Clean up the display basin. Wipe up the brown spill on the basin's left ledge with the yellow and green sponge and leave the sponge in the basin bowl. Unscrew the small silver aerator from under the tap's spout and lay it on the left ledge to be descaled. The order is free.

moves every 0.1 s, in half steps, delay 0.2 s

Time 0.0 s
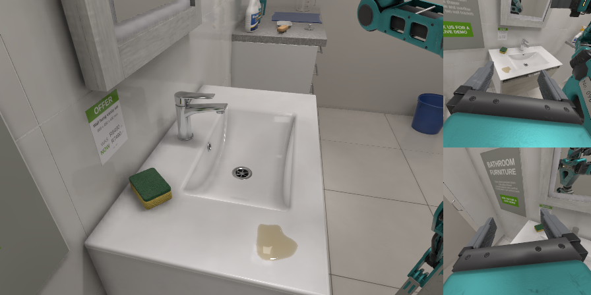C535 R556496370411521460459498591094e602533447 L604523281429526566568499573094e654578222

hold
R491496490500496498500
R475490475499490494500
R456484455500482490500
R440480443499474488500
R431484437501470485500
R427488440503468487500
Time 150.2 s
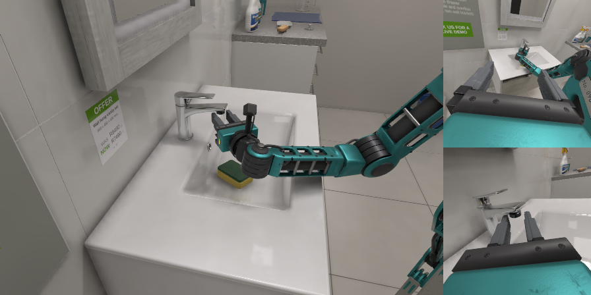C535 R500596424464499593593500536032e592604387 L604523281429526566568499573094e654578222

R499498502502472500500
R498498500500464500500
R500498500500462500500
R500500498500462500500
R498500499500462500500
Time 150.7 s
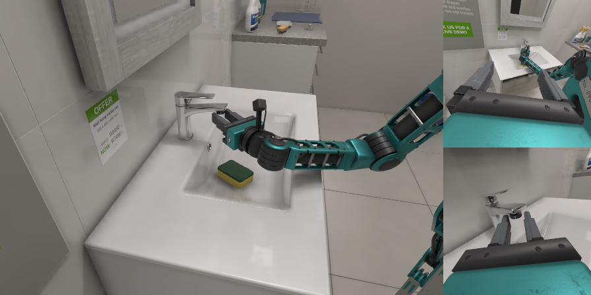C535 R500595424443500582582500557031e601605395 L604523281429526566568499573094e654578222

R498500499500462500500
R500500498500462500500
R500500498500462500500
R500500500500462500500
R500500500500462500500
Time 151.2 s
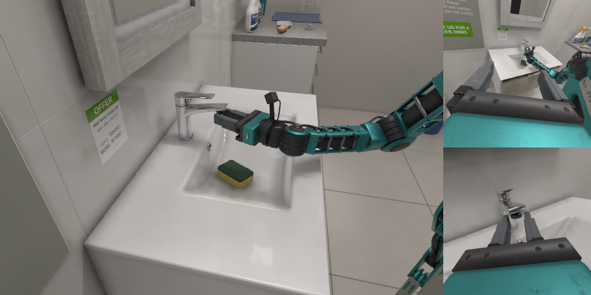C535 R500595424417500556556500583031e615602411 L604523281429526566568499573094e654578222

R500500498500462500500
R500500498500462500500
R500500498502462500500
R498500499502462500500
R498500499500462500500
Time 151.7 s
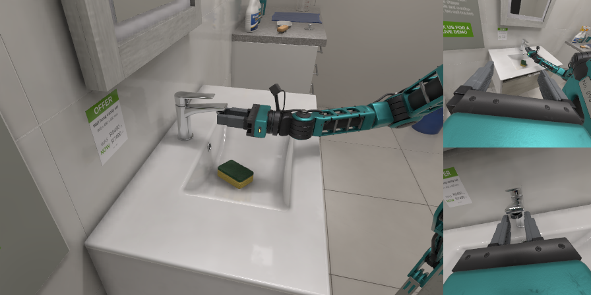C535 R500595424403500522522500597031e625593425 L604523281429526566568499573094e654578222

R500500498500462500500
R502502500500462500500
R501502498500462500500
R499500496500462500500
R499500496500460500500
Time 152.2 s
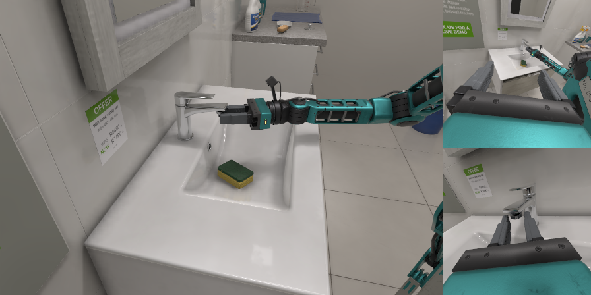C535 R500595424401500487487500599031e628592426 L604523281429526566568499573094e654578222

R501500498500460500500
R501500498500462500500
R501500496500462500500
R501500496500462500500
R501500498500468500500
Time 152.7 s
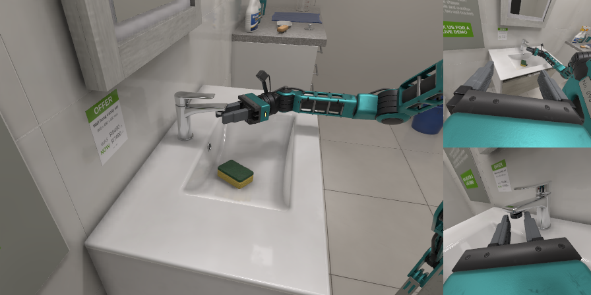C535 R500595423412500452452500588031e619591427 L604523281429526566568499573094e654578222

R500498500500478500500
R500498498500488500500
hold
hold
R497498497500500500469
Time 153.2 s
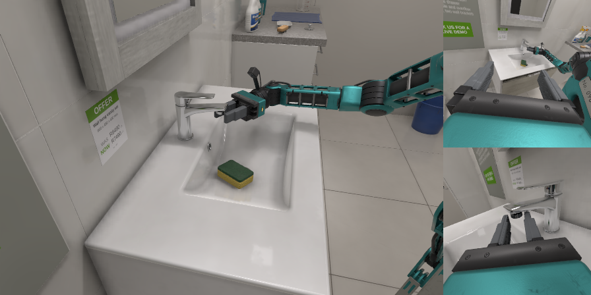C535 R500595423425500434434500575031e608586430 L604523281429526566568499573094e654578222

hold
hold
hold
hold
R500500498502508500500
